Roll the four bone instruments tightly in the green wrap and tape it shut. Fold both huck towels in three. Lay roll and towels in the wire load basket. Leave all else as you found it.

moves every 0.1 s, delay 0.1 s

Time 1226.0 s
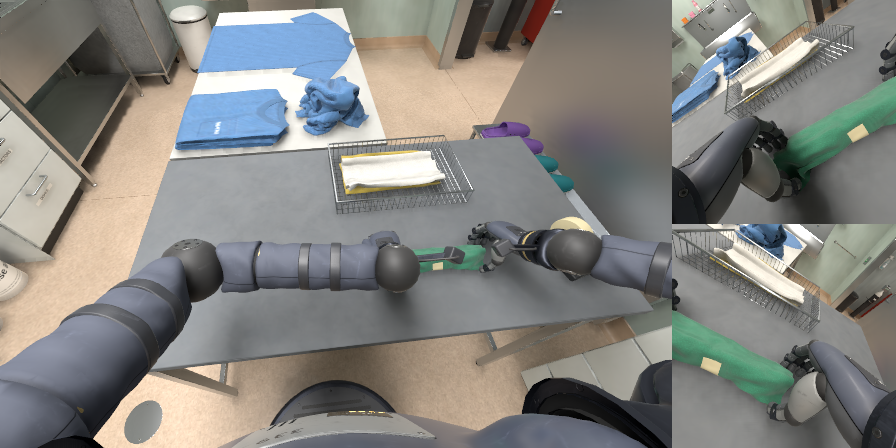C554 R584643336486599500496500600056t515512624i521582625m504582625r488582621l472585610e637552261 L531643330514599501510500401056t515489624i521418625m504418625r487417621l472415610e446595302 E494554

R500502500
R500502500
Lm500499500
Rm499500500
hold
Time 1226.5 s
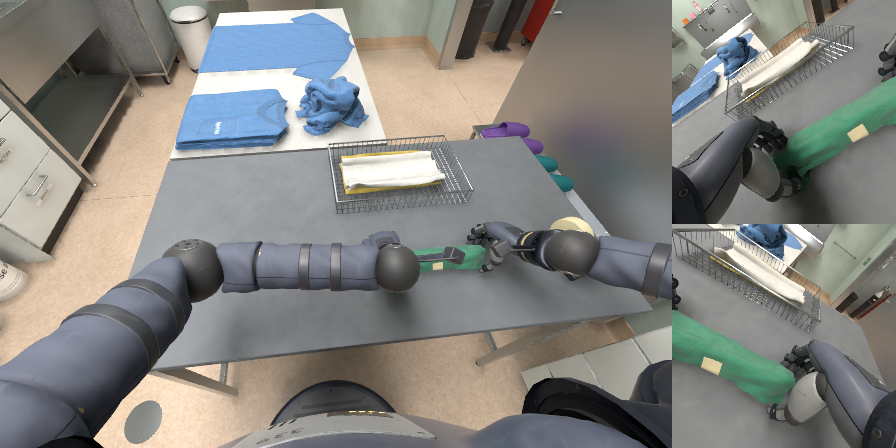C554 R584644337486599500496499600056t515511624i521582625m504582625r488582621l472585610e637553261 L531643331514599502510500401056t515489624i521418625m504418625r487417621l472415610e446595302 E494554

hold
Rt500502500i500498500m500499501r500498500 Lt500498500i500502500m500501501r500502500
Rt500506500i500495500m500495500r500495500l500497500 Lt500495500i500505500m500504501r500505500l500503500
hold
Rt500505500i500495500m500495500r500495500l500497500 Lt500495500i500505500m500505500r500505500l500503499
Rt500504500i500495500m500496500r500495500l500497500 Lt500496500i500505500m500505500r500505500l500503499
Rt500504500i500495500m500496500r500495500l500497500 L500501499t500496500m500505500r500505500l500504500
Ri500495500m500496500r500495500l500497500 Lt500496500i500505500m500505500r500505500l500506500
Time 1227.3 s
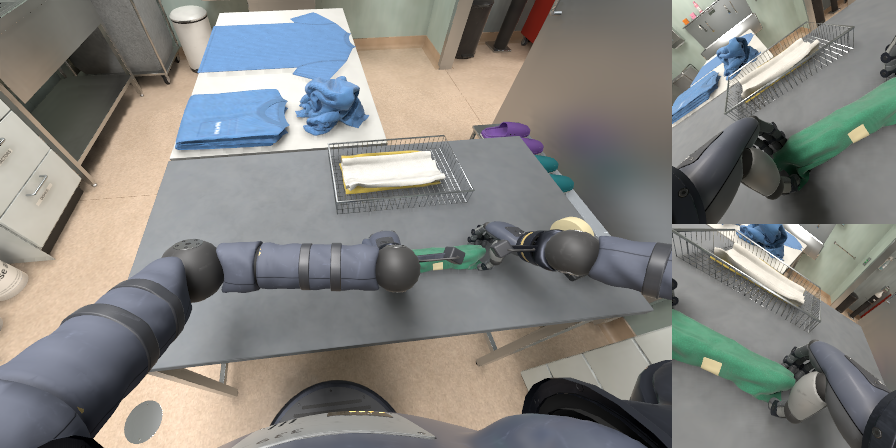C554 R584644337486599500496499600042t515518624i521574625m504577625r488575621l472580610e637553261 L531643331514599502510500401044t515482624i521425625m504423625r487425621l472420609e446595302 E494554

Rt500503500i500495500m500496500r500495500l500497500 Lt500496500i500504500m500505500r500505500l500506500
Rt500503500i501495500m500496501r500495500l500497500 Lt500496500i500504500m500505500r500505500l500505500
Rt500504500i501495500m500496501r500496500l500497500 Lt500496500i500504500m500505500r500505500l500505500
R500502499t500504500i500495500m500496501r500496500l500497500 Lt500496500i500504500m500505500r500505500l500505500
R500502499t500504500i500495500m500495500r500496500l500497500 Lt500495500i500504500m500505500r500505500l500505500
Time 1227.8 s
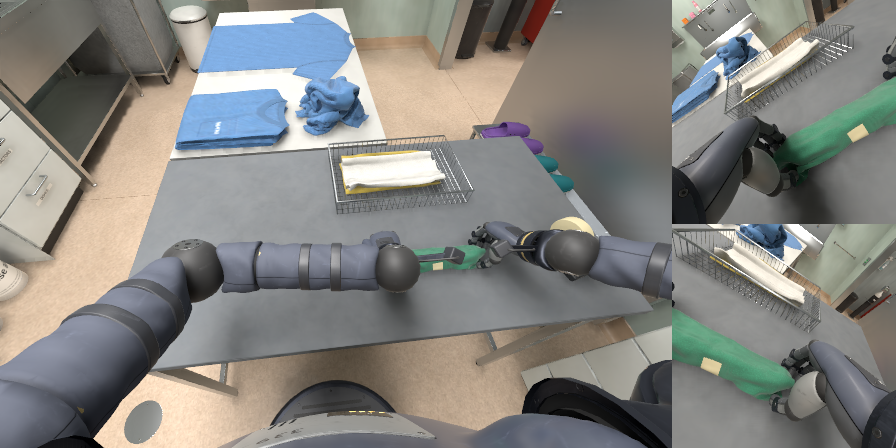C554 R584643337486599500496499600033t515522624i521567625m504573625r488568621l472576610e637553261 L531643330514599501510500401033t515477625i521430625m504429625r487432621l472428609e446595302 E494554

Rt500504500i500495500m500495500r500496500l500496500 Lt500495500i500505500m500504500r500505500l500505500
Rt500504500i500494500m500495500r500496500l500496500 Lt500495500i500505500m500504500r500505500l500505500
Rt500504500i500494500m500496500r500496500l500496500 Lt500495500i500505500m500504500r500505500l500505500
Rt500504500i500494500m500496500r500496500l500495500 Lt500495500i500505500m500504501r500505500l500505500
R500501499t500504500i500494500m500496501r500496500l500494500 Lt500495500i500505500m500504501r500505500l501505500
